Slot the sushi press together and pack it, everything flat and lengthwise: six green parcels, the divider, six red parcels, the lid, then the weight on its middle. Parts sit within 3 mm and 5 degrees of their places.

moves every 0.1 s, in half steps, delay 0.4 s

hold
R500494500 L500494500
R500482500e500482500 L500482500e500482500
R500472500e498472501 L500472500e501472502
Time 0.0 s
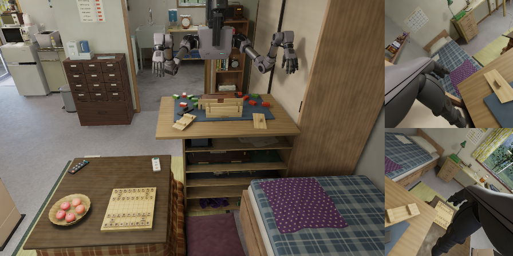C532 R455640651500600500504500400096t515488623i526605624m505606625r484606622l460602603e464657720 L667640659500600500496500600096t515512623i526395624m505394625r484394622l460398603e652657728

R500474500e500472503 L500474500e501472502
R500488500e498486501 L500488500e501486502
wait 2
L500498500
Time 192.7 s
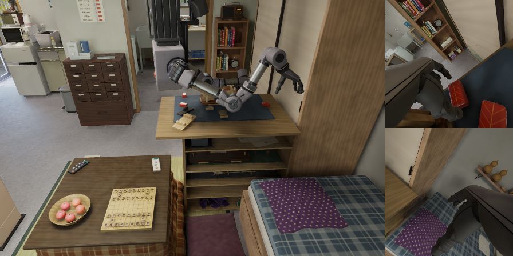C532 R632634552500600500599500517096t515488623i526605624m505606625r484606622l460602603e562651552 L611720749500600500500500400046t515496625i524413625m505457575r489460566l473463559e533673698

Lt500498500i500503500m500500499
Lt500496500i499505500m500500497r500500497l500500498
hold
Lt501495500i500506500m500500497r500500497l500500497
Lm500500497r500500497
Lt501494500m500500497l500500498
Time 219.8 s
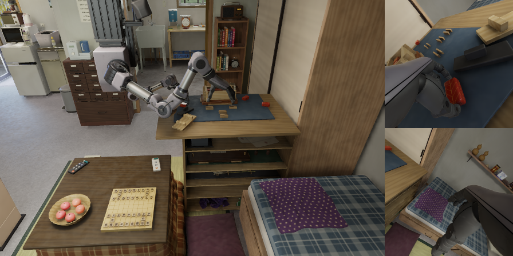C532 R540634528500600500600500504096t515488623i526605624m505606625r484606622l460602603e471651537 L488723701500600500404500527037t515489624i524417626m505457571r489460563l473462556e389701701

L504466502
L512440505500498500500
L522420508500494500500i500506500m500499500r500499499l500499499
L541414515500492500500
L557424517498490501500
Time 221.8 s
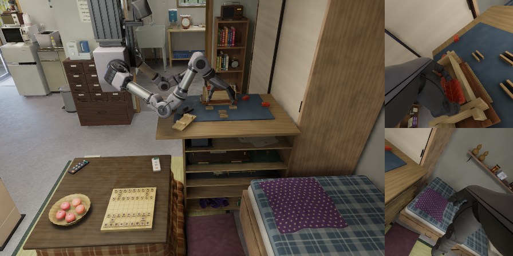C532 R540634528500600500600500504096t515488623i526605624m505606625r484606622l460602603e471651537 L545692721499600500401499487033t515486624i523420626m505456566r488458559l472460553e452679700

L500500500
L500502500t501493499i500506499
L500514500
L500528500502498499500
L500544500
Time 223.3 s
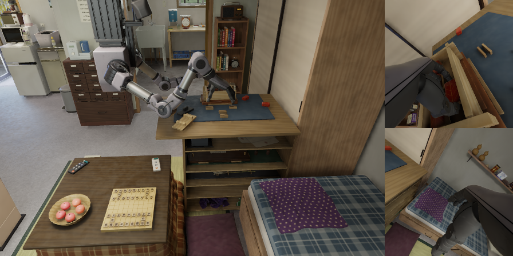C532 R540634528500600500600500504096t515488623i526605624m505606625r484606622l460602603e471651537 L551706723501600500402501482031t515485624i523421625m505456566r488458559l472460553e452679699

hold
Lt500501500i500499500
Lt500501500i500499500
Lt500503500i500497500
Lt501507500i501493500m500500502r500501502l500501502
L501500502500500503500t501508500i501493500m500501505r500501504l500501504
L504494502499502514500t500506500i500496500m500500505r500501505
L507488502499502527500m500501505r500501504l500501503
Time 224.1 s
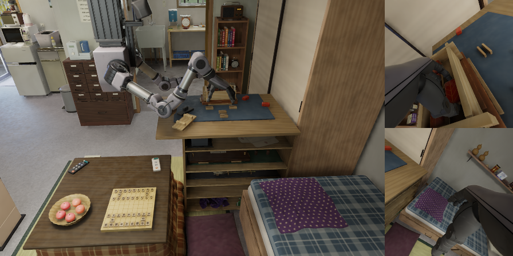C532 R540634528500600500600500504096t515488623i526605624m505606625r484606622l460602603e471651537 L551707723501600500402501482035t515487624i524418625m505456566r488458559l472460553e452680699

L508484501500502531500m500500503r500501503l500501502
L507488499499502530500m500500502l500501502
L504492499498500520500m500500501
Lr500500501
hold
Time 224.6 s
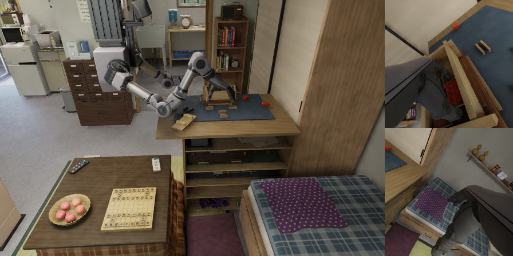C532 R540634528500600500600500504096t515488623i526605624m505606625r484606622l460602603e471651537 L552705723487599500402488483046t515496624i524412626m505457572r489460564l473462558e457674698

hold
hold
hold
L503502500500500506500t500496500i500504500
L506502500501500510500t500492500i499508500
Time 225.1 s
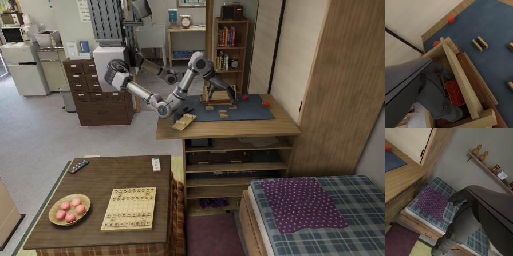C532 R540634528500600500600500504096t515488623i526605624m505606625r484606622l460602603e471651537 L552704723476597499404476483046t515496624i524412626m505457574r489460566l473463559e465666698

L503498500501502507500t500489500i499510500
L497502500t500496500i499505500
L493504501t500497500i499505500
hold
L496502501t500498500i500499500
L494502500t500501500i500501500
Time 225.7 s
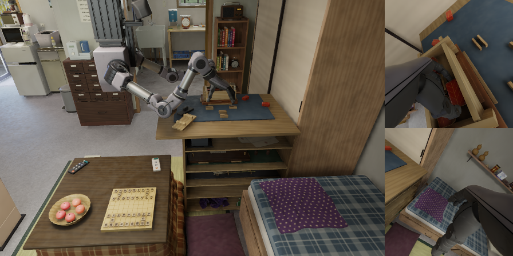C532 R540634528500600500600500504096t515488623i526605624m505606625r484606622l460602603e471651537 L553704723472596499405472484036t515489624i524419626m505457574r489460566l473463559e467662697

L492502499t500497500i499505499m500500499r500500498l500500499
L492502499t500496500i499507499m500500497r500500497l500500497
L492500499t500495500i499506500r500500497
L492500499t500500501i500497501m500500502r500500502l500500501
L492498499t500501500m500500503
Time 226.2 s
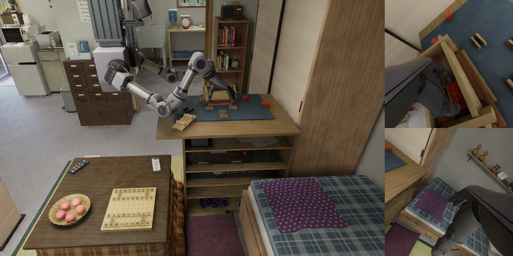C532 R540634528500600500600500504096t515488623i526605624m505606625r484606622l460602603e471651537 L551704723471596499405472484031t515486624i523422626m505457574r489460566l473463559e466664697

L494500500
L497500500
hold
hold
hold
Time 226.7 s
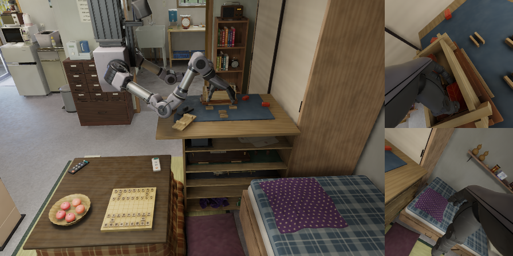C532 R540634528500600500600500504096t515488623i526605624m505606625r484606622l460602603e471651537 L549704723471596499405472484027t515483625i523425626m505457574r489460566l473463559e464667698

L510488499t500503500i500497500
L518472503500498500500t500507500i501494500
L514450514500494500500t500510500i501491500
L502438533500490497500t500511500i501490500
L489452562501482492500t500509500i501491500
L479478581501476492500
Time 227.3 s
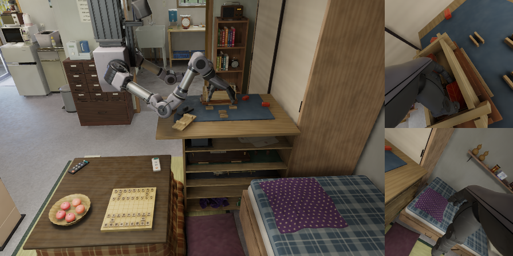C532 R540634528500600500600500504096t515488623i526605624m505606625r484606622l460602603e471651537 L549704723471596499405471484029t515484624i523423626m505457574r489460566l473463559e464666698

L477496569500478494500
L488498547500484494500
L495502522
hold
hold
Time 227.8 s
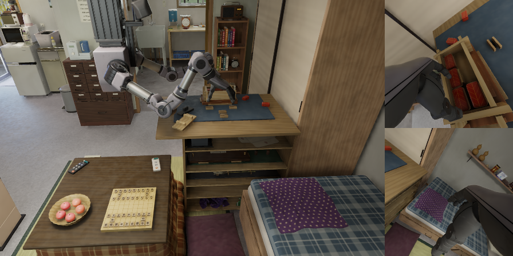C532 R540634528500600500600500504096t515488623i526605624m505606625r484606622l460602603e471651537 L549692734476597496407476472049t515498624i524409626m505457574r489460566l473463559e465663705

hold
B500502498
B500507492
B500515482
B499524473
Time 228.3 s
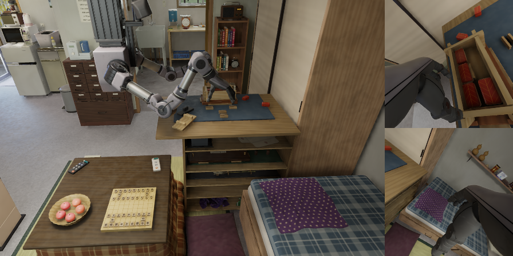C532 R540634528500600500600500504096t515488623i526605624m505606625r484606622l460602603e471651537 L547692741478598495409478465051t515499624i525409626m505457574r489460566l473463559e463663708

B499532464
B499539455
L500498500 B499546447
B499553440
B500557435
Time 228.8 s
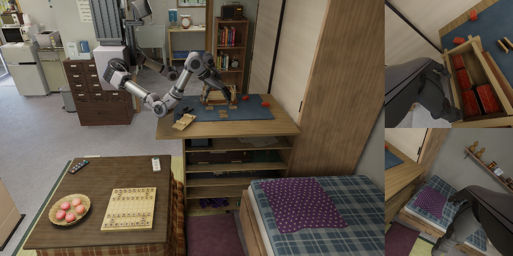C532 R533634526500600500600500498096t515488623i526605624m505606625r484606622l460602603e466651539 L553692738478597496407478471051t515499624i525409626m505457574r489460566l473463559e467663711

B500561430
B500565425
B501567423
B501569420
B501571418
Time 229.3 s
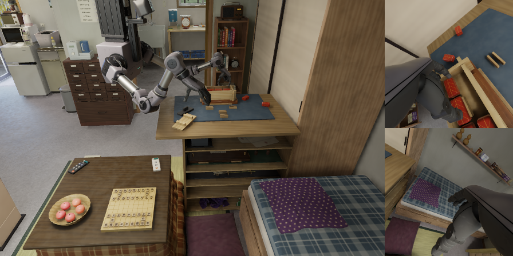C532 R507634524500600500597500476096t515488623i526605624m505606625r484606622l460602603e446651551 L574692727478597501403478492051t515499624i525409626m505457574r489460566l473463559e482663718

B501571418
B501570420
B500566424
B500565425
B500560431
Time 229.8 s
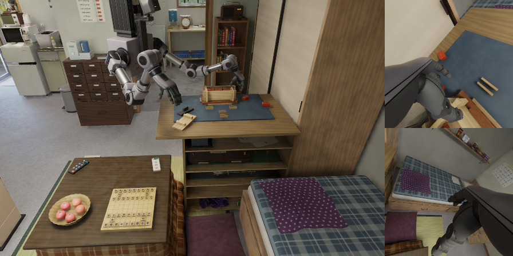C532 R473634531500600500586500448096t515488623i526605624m505606625r484606622l460602603e422651574 L596692704479597508405478521051t515499624i525409626m505457574r489460566l473463559e506663724

B500555437
B500550442
B500543450
B499536458
B499529466
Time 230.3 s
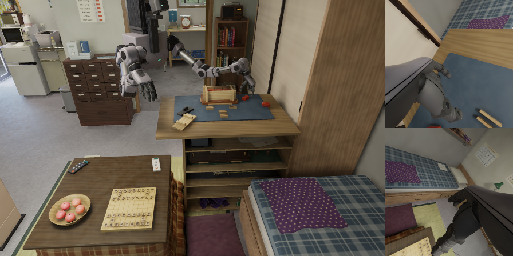C532 R444634546500600500568500427096t515488623i526605624m505606625r484606622l460602603e407651602 L611692679482597513414478547051t515499624i525409626m505457574r489460566l473463559e530663722

B499521476
B499513485
hold
hold
hold
